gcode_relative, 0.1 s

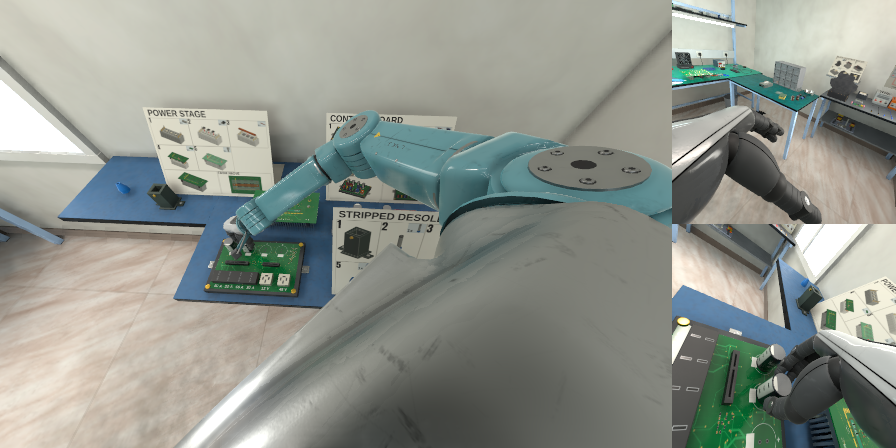R 526 -78 845, 0 4 -100, 97 23 1, 28, tips 15 24 124, 22 68 125, 4 67 125. L 421 297 1185, 76 11 -64, 15 -99 0, 96, tips 15 12 123, 21 -106 124, 4 -106 125. Base. Head -44 56. Camera 90 -49 1449, 40 -38 -83, -69 -72 0

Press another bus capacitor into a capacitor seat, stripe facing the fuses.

T1 G91 G1 X0.0 Y-0.5 Z3.2 A-0.4 B0.0 C0.0 S28.3
